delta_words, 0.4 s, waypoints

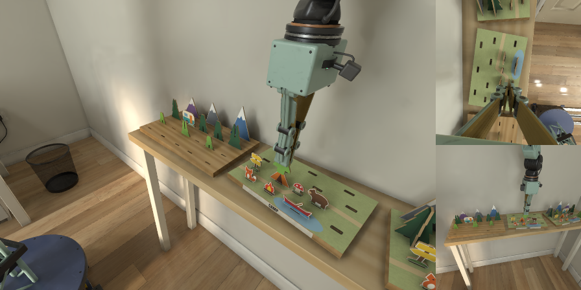R 153 290 412, -2 100 1, -72 -1 -69, 3. Camera 1184, 0 54 84, 100 0 0

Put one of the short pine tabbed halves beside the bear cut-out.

R right 91 down 8 near 105 cw 2 tipright 1 close 3
